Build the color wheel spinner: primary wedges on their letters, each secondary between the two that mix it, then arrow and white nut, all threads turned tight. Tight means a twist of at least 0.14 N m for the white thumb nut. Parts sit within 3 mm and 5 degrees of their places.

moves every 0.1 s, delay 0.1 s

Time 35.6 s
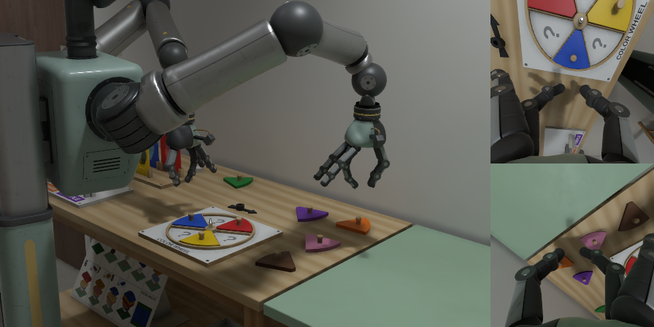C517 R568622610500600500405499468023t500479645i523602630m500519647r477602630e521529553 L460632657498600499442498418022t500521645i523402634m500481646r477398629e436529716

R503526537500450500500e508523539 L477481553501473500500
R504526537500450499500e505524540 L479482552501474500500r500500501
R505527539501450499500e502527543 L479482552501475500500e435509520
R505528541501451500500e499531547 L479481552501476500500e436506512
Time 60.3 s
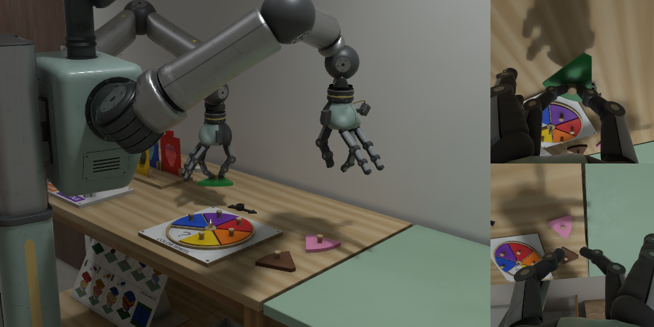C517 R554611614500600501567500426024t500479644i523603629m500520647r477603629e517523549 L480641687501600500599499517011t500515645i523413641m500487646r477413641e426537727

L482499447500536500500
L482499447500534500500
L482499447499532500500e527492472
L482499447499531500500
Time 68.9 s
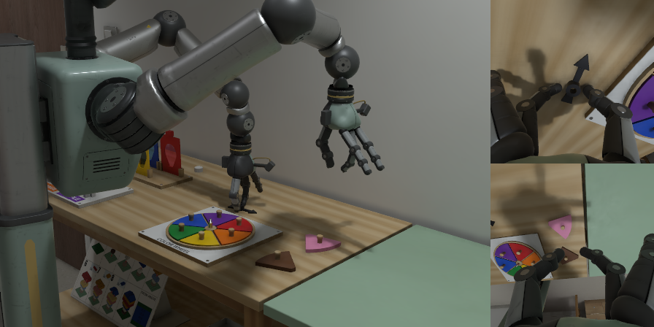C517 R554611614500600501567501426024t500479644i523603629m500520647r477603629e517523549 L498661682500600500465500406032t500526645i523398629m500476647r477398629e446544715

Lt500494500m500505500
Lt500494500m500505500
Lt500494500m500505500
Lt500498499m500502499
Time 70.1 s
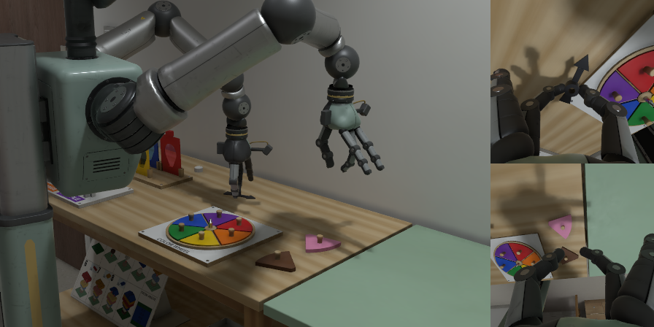C517 R554611614500600501567501426024t500479644i523603629m500520647r477603629e517523549 L495647674501600500488500401018t500518645i523406637m500482647r477407637e443537714

L478497446500454501500i500503502r500506503e519506483
L478498446500455500500i500504502r500505503
L480500450500462500500
L482502456500470500500
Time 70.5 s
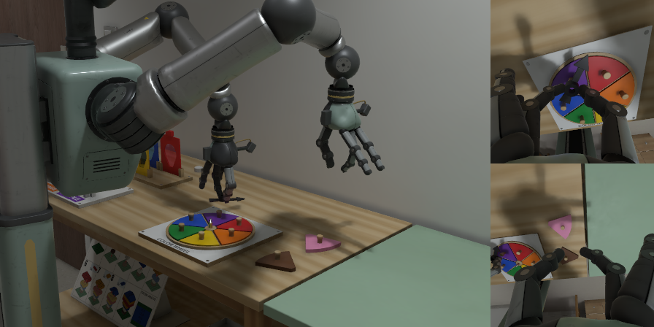C517 R554611614500600501567501426024t500479644i523603629m500520647r477603629e517523549 L486644651500600501551500414018t500518645i523411640m500482647r477414641e450538707

L486505466500483500500i500502501r500501501
L490507478499494500500
L494505489
hold
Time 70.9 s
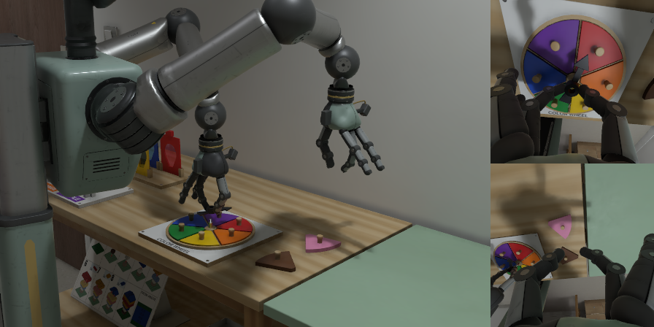C517 R554611613500600501567501426024t500479644i523603629m500520647r477603629e517523549 L480646636500600501573500432018t500518645i523414641m500482647r477415642e458542699

L499499500500500500500
hold
hold
hold
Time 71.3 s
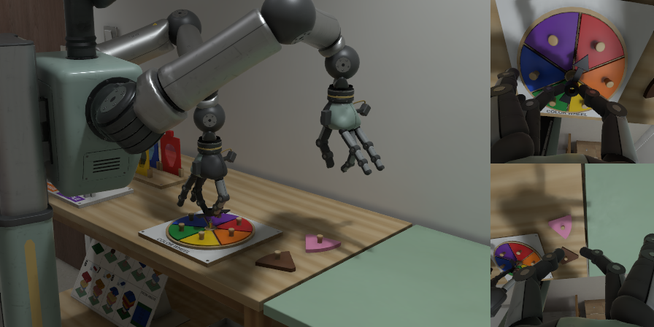C517 R554611614500600501567501426024t500479644i523603629m500520647r477603629e517523549 L479647635500600500574500432018t500518645i523415641m500482647r477415642e458542698

hold
hold
hold
L499499501
hold
L499500501
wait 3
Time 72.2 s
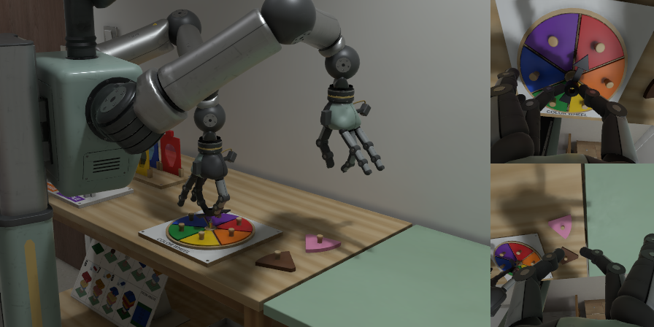C517 R554611614500600501567501426024t500479644i523603629m500520647r477603629e517523549 L479647635500600500573500432018t500518645i523415641m500482647r477415642e458542698

L498502501501498499500
L498504501501497498500
L499504500
L499503500
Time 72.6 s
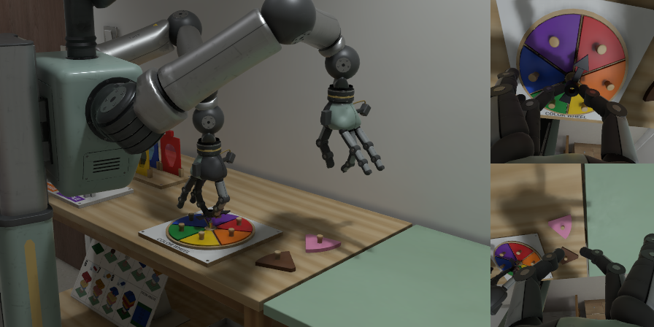C517 R554611614500600501567501426024t500479644i523603629m500520647r477603629e517523549 L479648636502600501575499434018t500518645i523415641m500482647r477415642e458543698

hold
hold
hold
L499502500
L499505499
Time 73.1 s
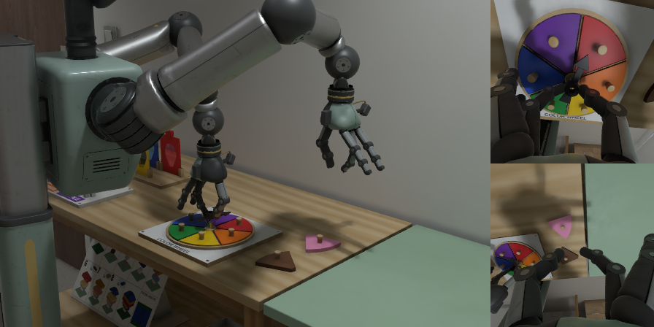C517 R554611614500600501567501426024t500479644i523603629m500520647r477603629e517523549 L479649635502600501575499434018t500518645i523415641m500482647r477415642e459544698

L498507500500500501500
L498507500
L499508500
L499509500
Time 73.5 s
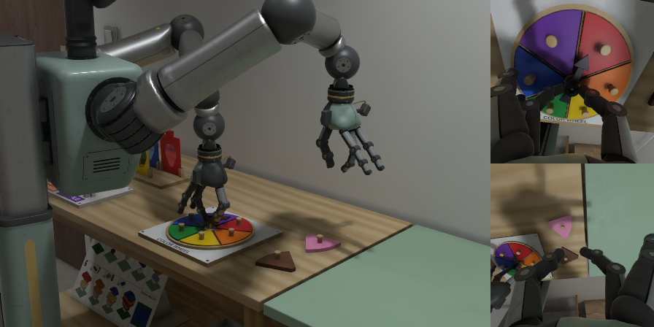C517 R554611614500600501567501426024t500479644i523603629m500520647r477603629e517523549 L479652635501600501575500434018t500518645i523415641m500482647r477415642e460546697

L499508501
L499507501
hold
L498501500
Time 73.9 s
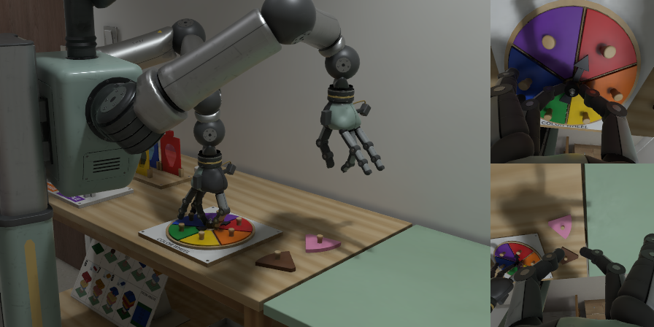C517 R554611614500600501567501426024t500479644i523603629m500520647r477603629e517523549 L479655635501600501575500434017t500518645i523415641m500483646r477415642e461548697

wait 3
Lt500497499m500504499
L499500500500499500500t500500499m500501500
Lt500501500m500499500
Lt500501500
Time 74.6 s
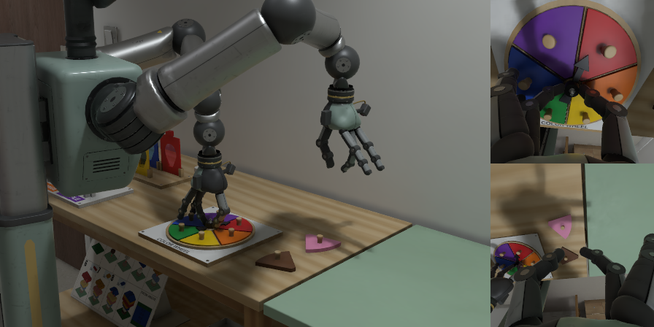C517 R554611614500600501567501426024t500479644i523603629m500520647r477603629e517523549 L479655635501600501576500435019t500519645i523415641m500482647r477415642e461548697

Lt500501500m500499500
Lt500502500m500499500
Lt500506500i500499499m500495500r500499499
Lt500509500i500491494m500494500r500491494
Lt500510500i500488492r500488492
Lt500508500i500486491r500487491
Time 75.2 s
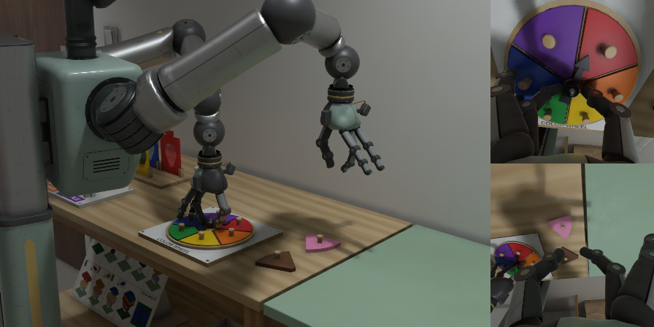C517 R554611614500600501567501426024t500479644i523603629m500520647r477603629e517523549 L479656635501600501576500435029t500524645i523411639m500477647r477411640e461549697

L499489500t500507500i500490493m500498500r500490492
L499470501t500505500i500494495m500497500e491477502
L497462513500498499500t500501500m500499500r500496496
L494470533500494500500t500498500i500499499r500497498
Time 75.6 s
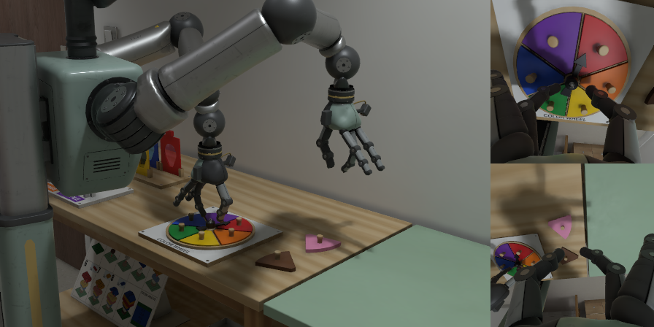C517 R554611614500600501567501426024t500479644i523603629m500520647r477603629e517523549 L480647636501600501576500435040t500531645i523399631m500474647r477400631e459544697

L492482551500484500500t500497500
L491493559500472500500i500497498
L491499561500463501500t500498500i500496496
L491500561500457501500i500498498
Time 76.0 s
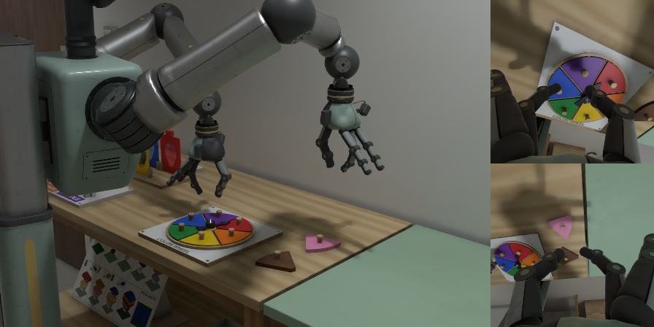C517 R554611614500600501567501426024t500479644i523603629m500520647r477603629e518523549 L477641658501600501592499461038t500529645i523399631m500473647r477397629e445539714

L491499561500453500500e456507534
L491499560501451500500
L492499559501449500500e459506524
L492500560500447500500e460500518
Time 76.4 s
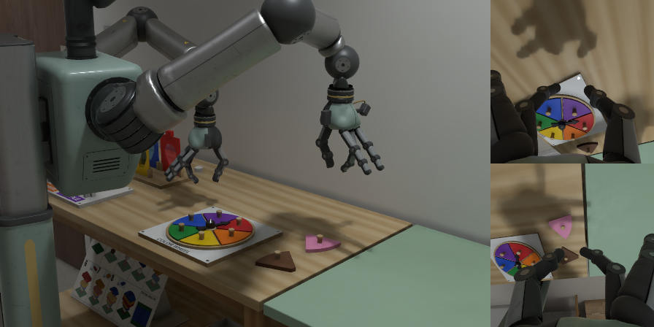C517 R554611614500600501567501426024t500479644i523603629m500520647r477603629e517523549 L474641685500600501595500531037t500528645i523398629m500473647r477397629e426543730

L493500558500446500500e464501514
L493499557501446500500
L492499555501447500500
L492500557501446500500
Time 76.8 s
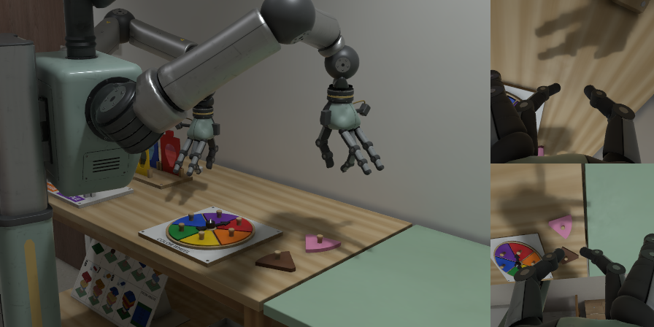C517 R554611614500600501567501426024t500479644i523603629m500520647r477603629e518523549 L471641710500600500543500590037t500528645i523398629m500474647r477397629e409544738

L492500557500447500500e480509506
L493499558501447500500
L493499558501448500500
L492500560501448500500
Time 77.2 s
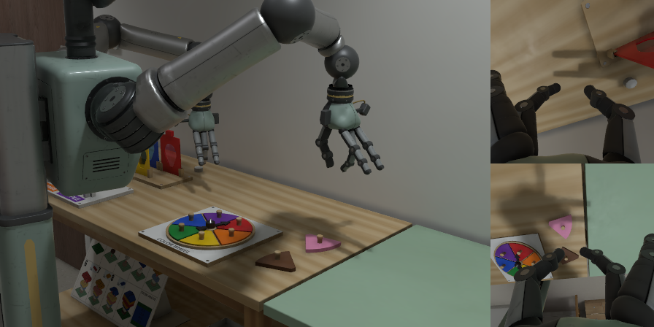C517 R553611614500600501567500426024t500479644i523603629m500520647r477603629e517523549 L468641736500600500464500593037t500528645i523398629m500474647r477397629e398549741

L492499561501451500500
L492499561501454500500e505503500
L493502556501460500500
L494508548501467500500
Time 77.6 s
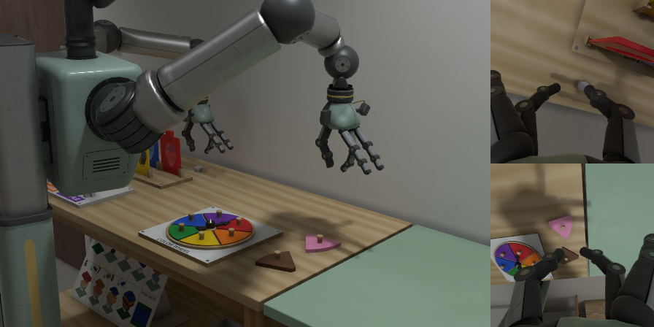C517 R553611614500600501567500426024t500479644i523603629m500520647r477603629e517523549 L465641763500600499411501546037t500528645i523398629m500474647r477397629e396553742

L495517532501476500500
L498523514501486500500
L500519503501494500500
L500508499501498500500
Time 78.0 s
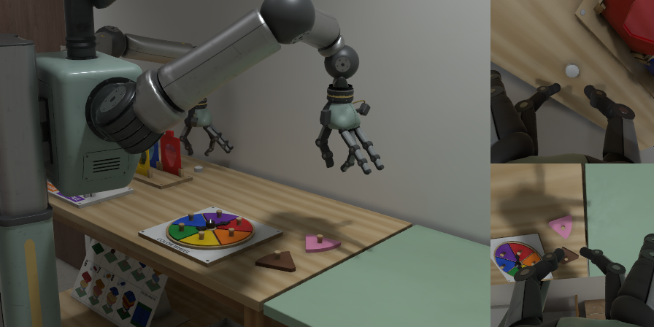C517 R553611614500600500567500426024t500479644i523603629m500520647r477603629e517523549 L464650775500600499401500516037t500528645i523398629m500474647r477397629e400557743

L500500498
hold
hold
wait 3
L500498497
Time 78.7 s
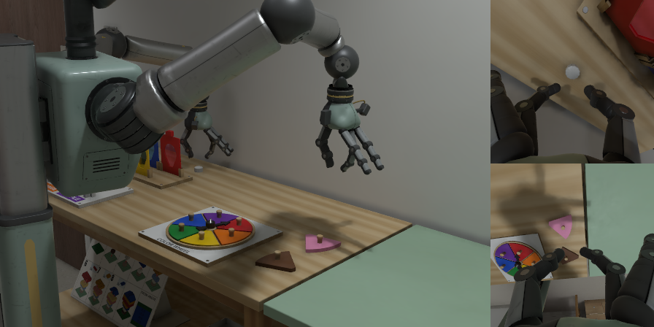C517 R553611614500600500567500426024t500479644i523603629m500520647r477603629e517523549 L464651775500600500401500515037t500528645i523398629m500474647r477397629e400558743

hold
hold
hold
L500510492500493500500
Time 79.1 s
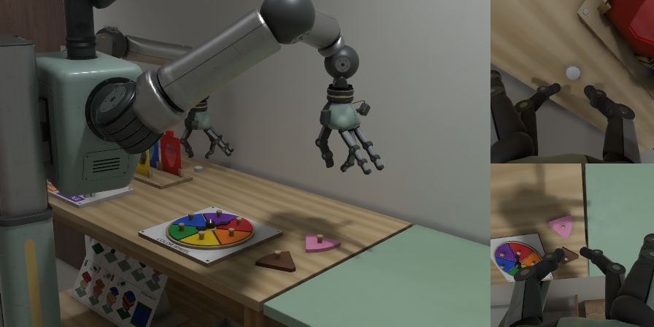C517 R553611614500600500567500426024t500479644i523603629m500520647r477603629e517523549 L464650774500600500401500515037t500528645i523398629m500474647r477397629e400558743

L500520487500487500500
L499522490500490500500
L499518496500495500500
L499510498
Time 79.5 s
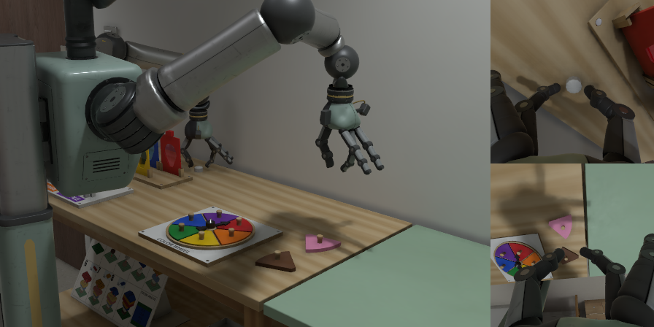C517 R553611614500600500567500426024t500479644i523603629m500520647r477603629e517523549 L464659771500600500400500502037t500528645i523398629m500474647r477397629e399562743

hold
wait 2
L499499499
hold
hold
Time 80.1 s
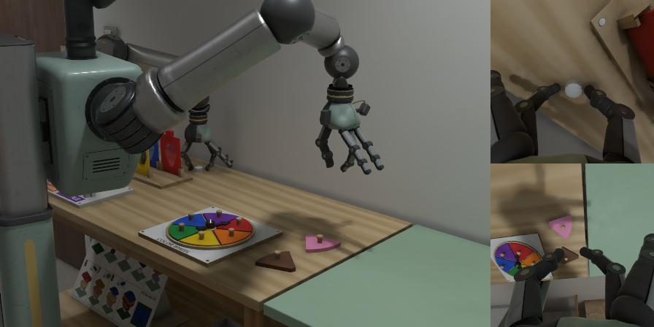C517 R553611614500600500567500426024t500479644i523603629m500520647r477603629e517523549 L464660771500600500400500501037t500528645i523398629m500474647r477397629e400563743

L499499500
L498499501
hold
hold
L500499499
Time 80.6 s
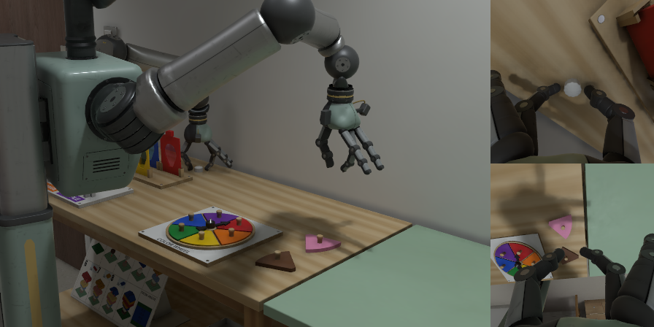C517 R553611614500600500567500426024t500479644i523603629m500520647r477603629e517523549 L464660771500600500400500501037t500528645i523398629m500474647r477397629e400563744

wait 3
L499499499501501500500t500497500m500504500
Lt500495500m500505500
L499498499500501500500m500505500
Lt500496500m500505500
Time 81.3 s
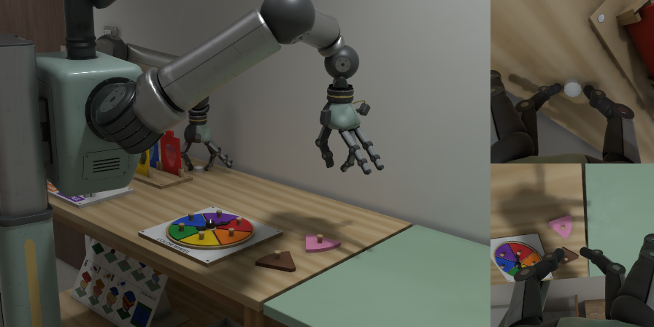C517 R553611614500600500567500426024t500479644i523603629m500520647r477603629e517523549 L464661771500600501400500502033t500526645i523398629m500476647r477397629e399563744

L500499499t500496500m500505500
Lt500496500m500505500
Lt500499500m500502499
Lt500497499i500503502m500507498r500502501
L499496498t500496499i500506505m500508497r500505504
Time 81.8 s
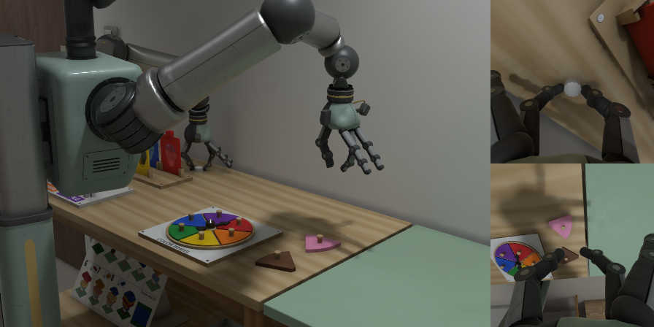C517 R553611614500600501567500426024t500479644i523603629m500520647r477603629e517523549 L464660771500600500400500503025t500523645i523398629m500480647r477397629e400563743

L500483498t500495498i500506505m500508497r500506505e502492499
L503469496i500506505r500506505e501484498
L512462485500501500500i500506505m500507498r500506505
L521464473500503500500i500507505r500506505
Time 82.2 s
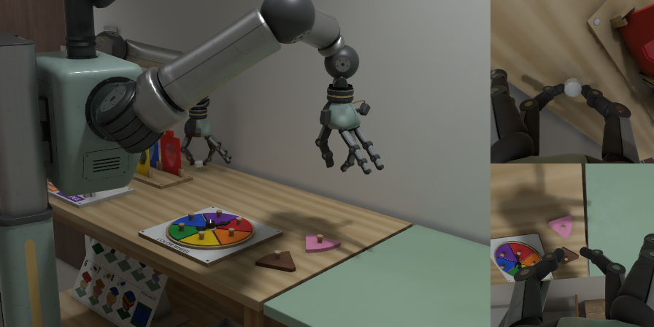C517 R553611614500600500567500426024t500479644i523603629m500520647r477603629e517523549 L464654771500600500400500503023t500523645i523404634m500482646r477403634e399560743

L530474464500504500500t500495499i500507504r500506504e525480492
L534487459500504501500e529485491
L533494454500505501500i500504502r500501500e530491491
L528499451500505500500i500504502r500502501e527497492
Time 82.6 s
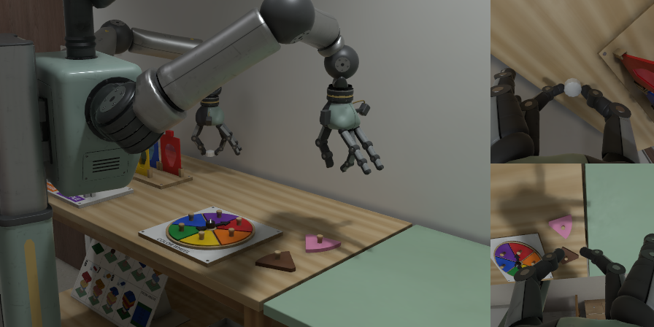C517 R553611614500600500567500426024t500479644i523603629m500520647r477603629e517523549 L476643757500600501400500508023t500522645i523412640m500481646r477410639e406552740

L523499449500505500500r500504502e522499493
L517499446499505500500e520494492
L511499445499505500500e519488490
L505499444500505500500e515492492
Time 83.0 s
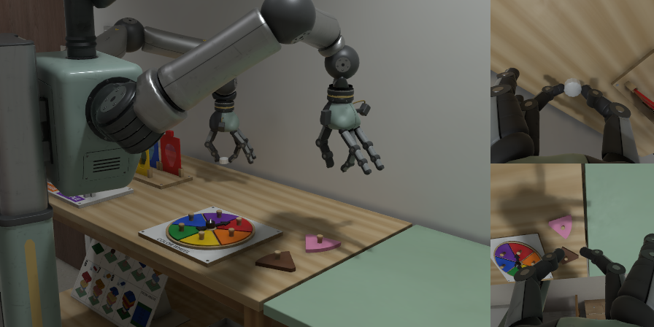C517 R554611614500600500567500426024t500479644i523603629m500520647r477603629e517523549 L487643734499600501401499516023t500522645i523415641m500481646r477413641e416550737

L500499442500506499500e513495493
L497499443499506500500
L495499443499506500500
L495499444499505500500
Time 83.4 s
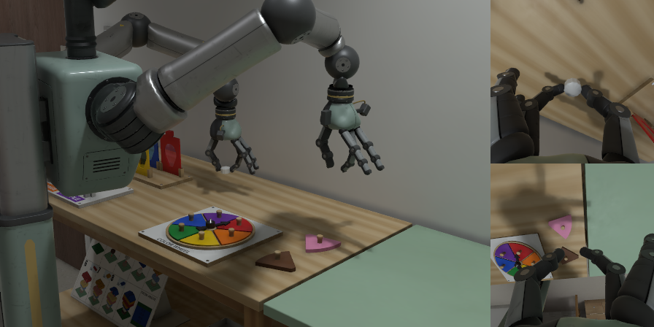C517 R554611614500600501567500426024t500479644i523603629m500520647r477603629e517523549 L487643710500600501403500524023t500522645i523416641m500481646r477414641e422547734

L494499443499505500500
L494499444500505500500e526497484
L494499444500506500500e528493480
L495499443499506500500e530487474
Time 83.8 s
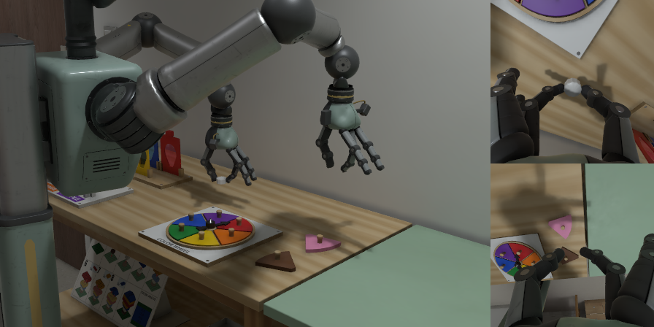C517 R554611614500600501567500426024t500479644i523603629m500520647r477603629e517523549 L485643686500600501405500531023t500522645i523416641m500481646r477414641e431546728

L495499443499505500500e531487470
L494499444500504500500e531493470
L494500445499504500500e531501469
L494501446499504500500e530502468
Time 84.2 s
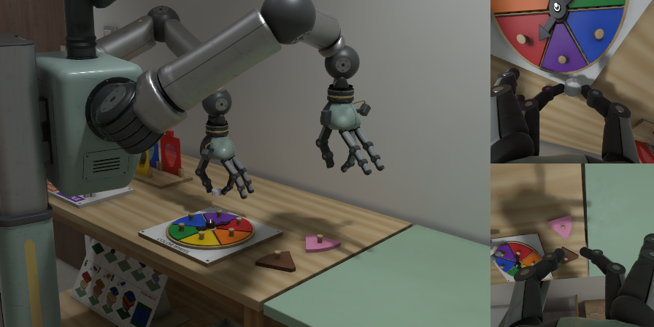C517 R554611614500600501567501426024t500479644i523603629m500520647r477603629e517523549 L483643661500600501408500539023t500522645i523416641m500481646r477414641e444541716

L495502451499503500500
L496503459500502500500
L497506472
L497508483499501500500
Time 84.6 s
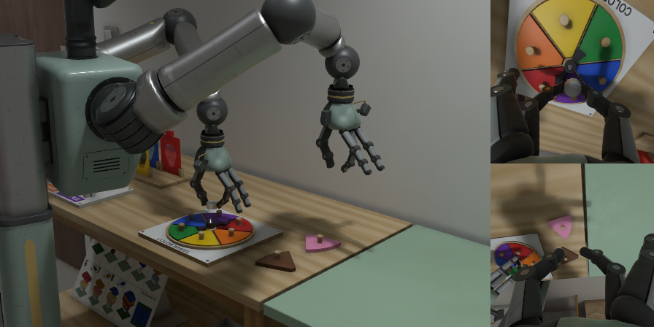C517 R554611614500600501567501426024t500479644i523603629m500520647r477603629e517523549 L480644639500600501410500543023t500522645i523416641m500481646r477414641e456542702

L498505493
L499501499
hold
hold
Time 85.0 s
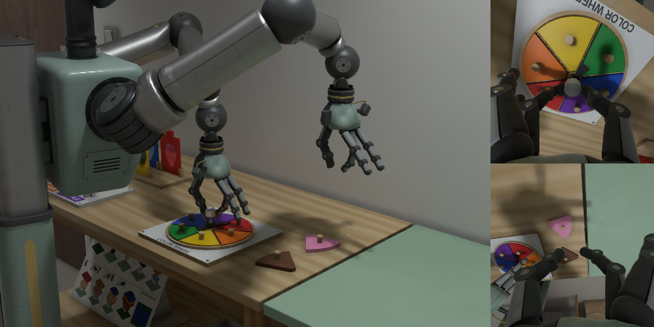C517 R554611614500600501567501426024t500479644i523603629m500520647r477603629e518523549 L480646635500600500410500544023t500522645i523416641m500481646r477414641e459544698

hold
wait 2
L498500502
hold
hold
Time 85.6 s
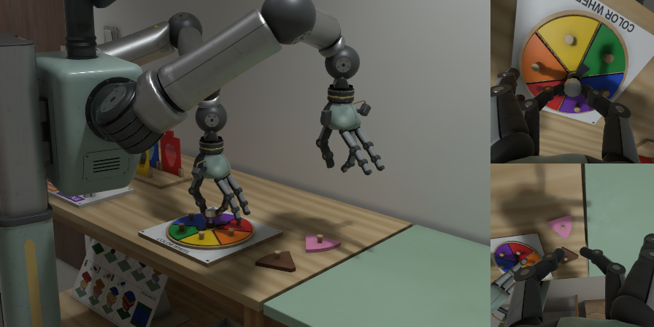C517 R554611614500600501567501426024t500479644i523603629m500520647r477603629e517523549 L480647635500600500410500544023t500522645i523416641m500481646r477414641e458544699

hold
L497502502
L496505504501500500500
L497504503
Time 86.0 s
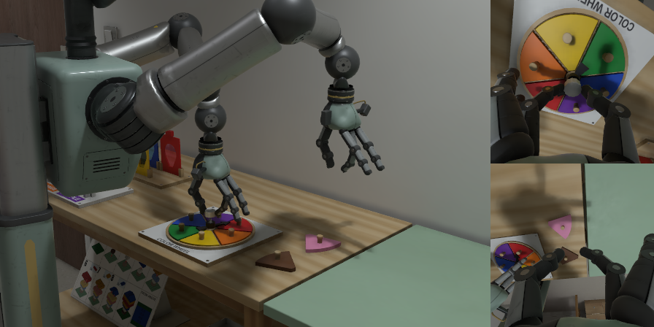C517 R554611614500600501567501426024t500479644i523603629m500520647r477603629e517523549 L479647635500600500410500544023t500522645i523416641m500481646r477414641e458545699

L499502501
L499501500
hold
hold
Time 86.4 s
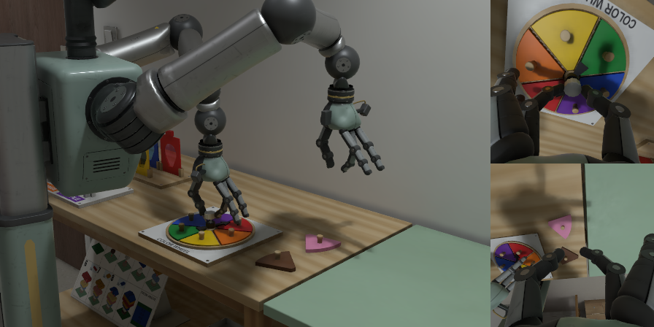C517 R554611614500600501567501426024t500479644i523603629m500520647r477603629e517523549 L479649636500600501410499544023t500522645i523416641m500481646r477414641e459546699

hold
L499500499
L500501498499500501500
L500501499
L499502500
L499504500
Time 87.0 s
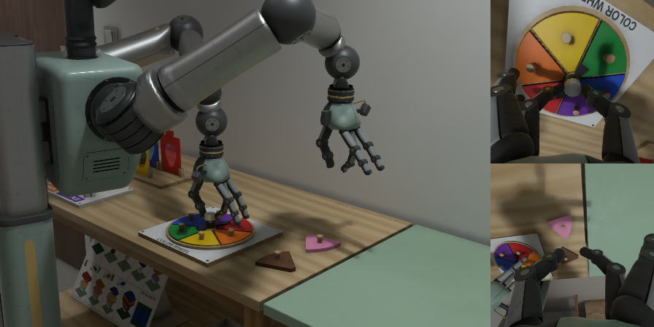C517 R554611614500600501567501426024t500479644i523603629m500520647r477603629e517523549 L480649635498600500410499544023t500522645i523416641m500481646r477414641e459546699

L499504500
L499502500
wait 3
Lm500506499r500501501
hold
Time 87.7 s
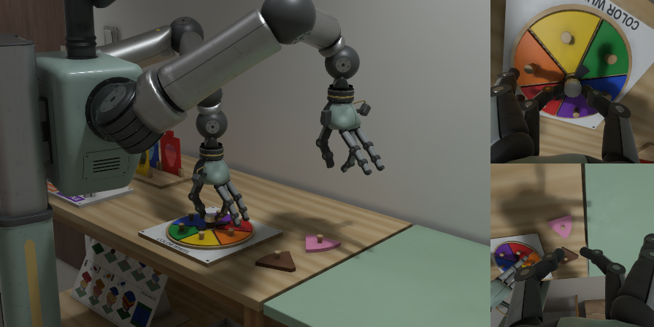C517 R554611614500600501567501426024t500479644i523603629m500520647r477603629e518523549 L480651635498600500410499544023t500522645i523416641m500481646r477415641e459547699

hold
L499500500500512500500t500491497i500501501m500511497r500502501e500496497
L499500500500527500500t500490497i500503502m500513496r500503501
L499501500500540500500t500489496i500504503m500514495r500503502
L499500500500549500500i500505502r500504502e500488494
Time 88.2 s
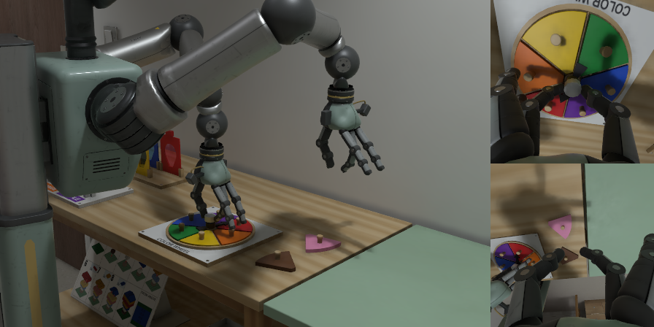C517 R554611614500600501567501426024t500479644i523603629m500520647r477603629e517523549 L480651635498600501425498566022t500522644i523417643m500482647r477417643e459546698

L499500500500554499500t500490497i500504502r500504502
L498500500500555499500r500502501
L498500500499554500500r500502501e499489493
L499500501500556500500
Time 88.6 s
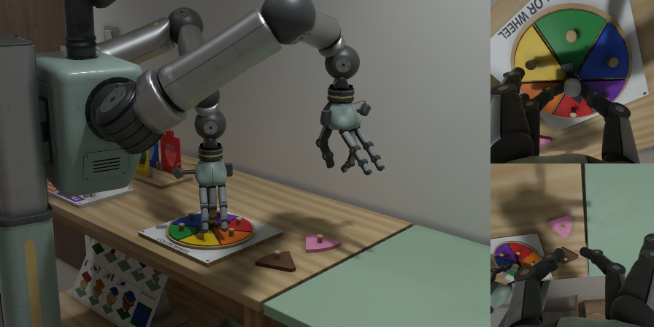C517 R554611614500600501567501426024t500479644i523603629m500520647r477603629e517523549 L480651635500600502495498600022t500521644i523421645m500482646r477420644e459541694

L499500501500555500500
L498500501500555500500e497488495
L498500501499555500500
L499500501500556499500
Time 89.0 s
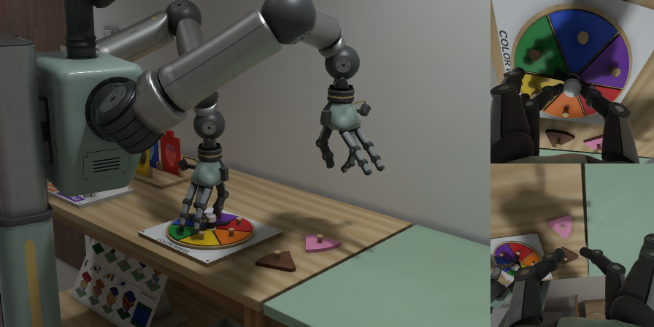C517 R554611614500600501567501426024t500479644i523603629m500520647r477603629e518523549 L479651635501600502570498572022t500521644i523421645m500481647r477421645e459536691

L499499501500555499500e497489494
L499499501500554500500
L499500502500554500500e497489494
L499500502499554499500
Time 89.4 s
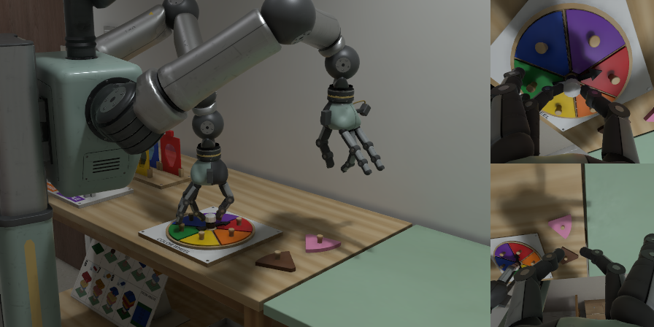C517 R554611614500600501567501426024t500479644i523603629m500520647r477603629e517523549 L479651635502600501600498498022t500521644i523421645m500481647r477421645e457531689

L499499502499555499500
L500499502500555500500e497490492
L500500502500556500500
L500499501500555499500
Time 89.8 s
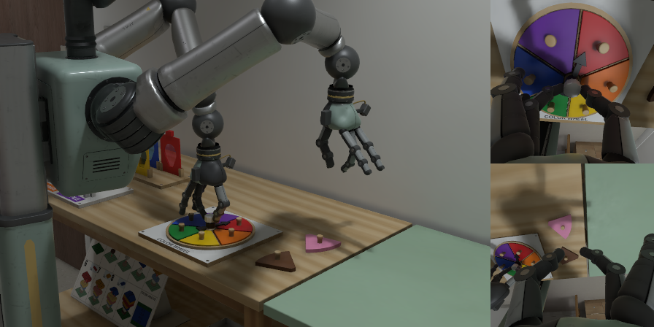C517 R554611614500600501567501426024t500479644i523603629m500520647r477603629e518523550 L479651635501600499566498425022t500521644i523421645m500481647r477421645e456526686

L500499501499554499500e497490491
L500499502499554499500
L500499501499555499500
L501499501500555499500e498491487
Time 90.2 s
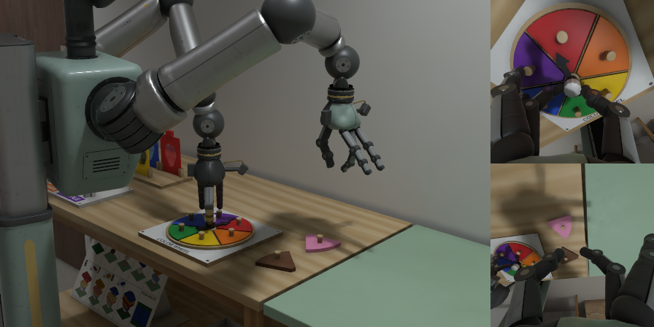C517 R554611614500600501567501426024t500479644i523603629m500520647r477603629e518523550 L479651635501600498490498400022t500521645i523421645m500481647r477421645e454522682

L501499501500555500500
L500499500500553500500e501500498
L500499500499547499500
L500499500499539499500
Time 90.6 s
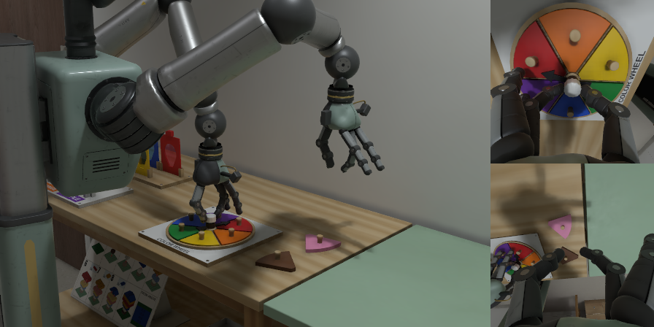C517 R554611613500600501567501426024t500479644i523603629m500520647r477603629e518523550 L479651635499600499422498437022t500522645i523421645m500482647r477421645e454520678

L500499500500523500500
hold
hold
hold
